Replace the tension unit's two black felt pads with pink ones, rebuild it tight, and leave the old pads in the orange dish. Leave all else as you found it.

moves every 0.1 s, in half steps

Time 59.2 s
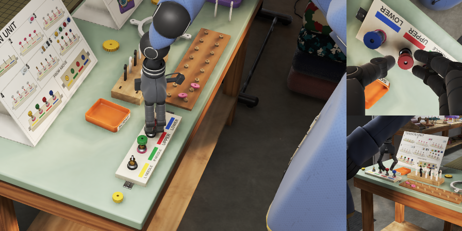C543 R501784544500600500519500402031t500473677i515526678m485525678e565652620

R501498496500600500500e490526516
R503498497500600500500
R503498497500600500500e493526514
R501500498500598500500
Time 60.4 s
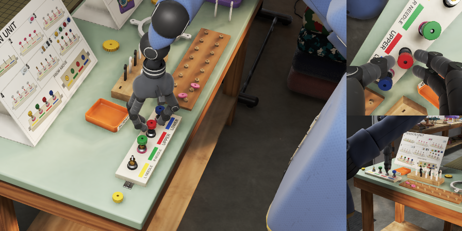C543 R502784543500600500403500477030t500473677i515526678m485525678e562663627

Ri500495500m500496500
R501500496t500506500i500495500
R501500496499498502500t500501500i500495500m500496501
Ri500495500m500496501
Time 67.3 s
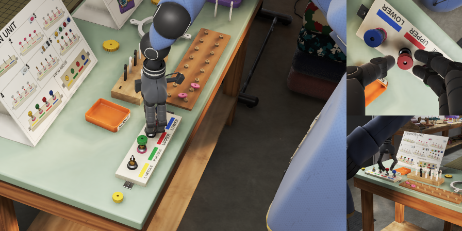C543 R501785543499600500524500403032t500472677i515526679m485526679e565652620

R501498498500600500500e494526517
R501498498500600500500
R503498497500598500500e492526516
R501498496500598500500
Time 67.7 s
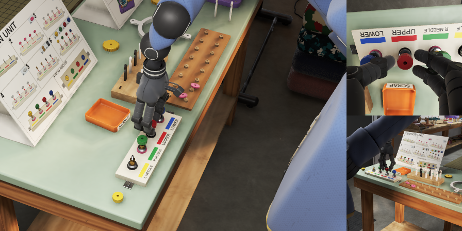C543 R502785543499600500445500416032t500472677i515526679m485526679e564657624

R501498496500596500500e493524514
R501500496500596500500
R501498496500584500500
R501498496500548500500e497514508
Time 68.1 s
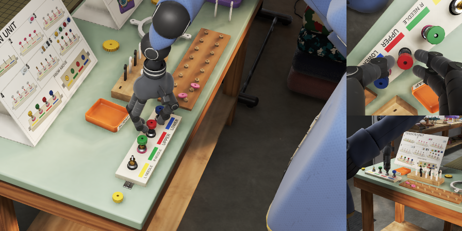C543 R502785543499600500407500463032t500472677i515526679m485526679e562662627

R501498496500516500500
hold
hold
Rt500506500i500494500m500494500
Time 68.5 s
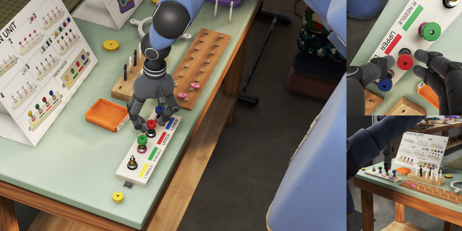C543 R502785543499600500403499477032t500472677i515526679m485526679e562662627

hold
Rt500506500i500493500m500494500
R501500498t500501499i500493499m500494499
R501500498500498500500i500493499m500494499
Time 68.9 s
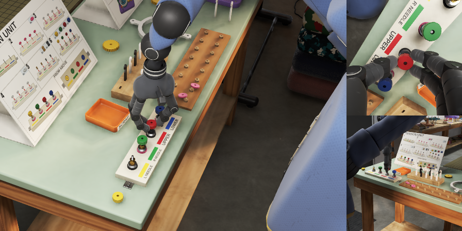C543 R502785543499600500403499476020t500477677i515519679m485519678e562662627

Rt500502499i500498499m500499499
Rt500506499i500497499m500498499
Rt500510497i500494497m500496498
R501498498502498501500t500512496i500491497m500493498
R499498497502492501500
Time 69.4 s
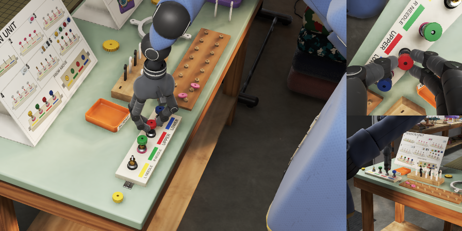C543 R502785543499600500403499474017t500479676i515519678m485518678e562662627

R499498497500458500500t500510497m500493498
R499498497501422498500t500509497i500493497m500495498e503484491
R498498499501402498500t500510497i500493498m500494498
R499498497500398500500e507476486
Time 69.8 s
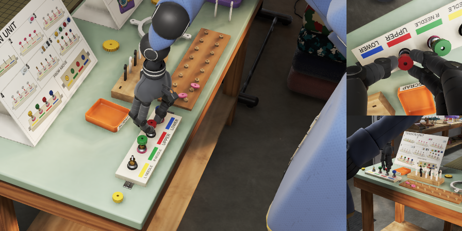C543 R502785543500600500432500427016t500479676i515518678m485517678e563659625

R499498497500398500500i500493498
R499498497500400500500e507476486
R499498497500398500500
R499498497500398500500e507478486
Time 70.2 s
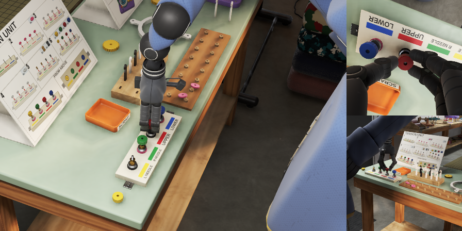C543 R502785543500600500499500400016t500479677i515518678m485518678e564654621

R499498496500400500500
R499498496500400500500e506476483
R499498496500398500500
R499498496500400500500e505476480
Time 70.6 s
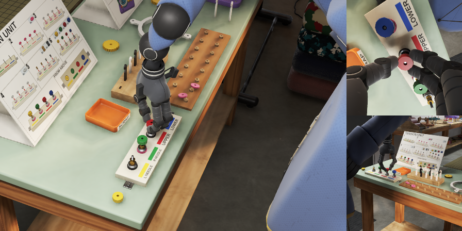C543 R501785543500600500567500426016t500479677i515518678m485517678e566649617

R499498496500400500500
R502498494500400500500
R501498496500400500500e507478481
R501498496500398500500
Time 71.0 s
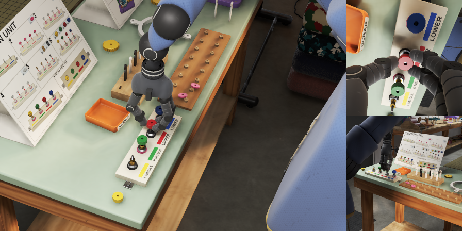C543 R501785543500600500598500481016t500479677i515518678m485517678e567643613

R502498494500398500500e506476477
R503498497500400500500
R503498497500400500500e509476476
R503498497500400500500
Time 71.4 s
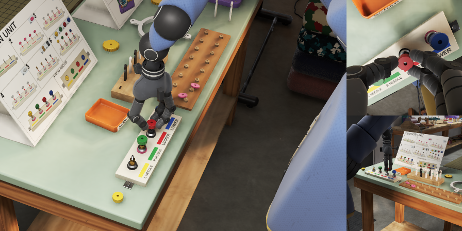C543 R501785543500600500580500560016t500479677i515518678m485517678e569638607

R503498497500400500500
R503498497500398500500e507476475
R503498497500400500500
R503498499500400500500
